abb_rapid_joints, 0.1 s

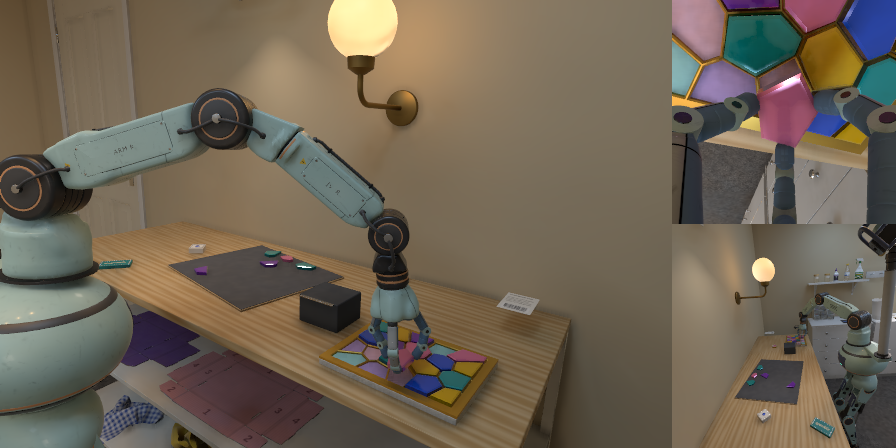R joints 59 62 64 5 44 38, 347 -581 60, 7 -11 -99, -17 -98 9, 49, tips 0 -30 146, 30 18 146, -28 17 146. Torso joints 321. Base. Camera -322 -902 493, 79 57 -23, 59 -81 2
MoveAbsJ [58.6,62.3,64.4,5.2,43.9,37.7], vmax, fine, tool0;
g_MoveTo 48.8;
Set_thumb [0.0,-29.9,146.5];
Set_index [29.8,17.5,146.2];
Set_middle [-28.0,17.0,146.3];
Set_torso [320.7];
Set_base [0.0,0.0,0.0];

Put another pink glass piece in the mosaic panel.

MoveAbsJ [58.7,63.3,63.6,5.6,43.7,37.6], vmax, fine, tool0;
g_MoveTo 34.3;
Set_thumb [0.0,-21.7,144.1];
Set_index [18.4,10.8,142.8];
Set_middle [-17.0,12.6,143.1];
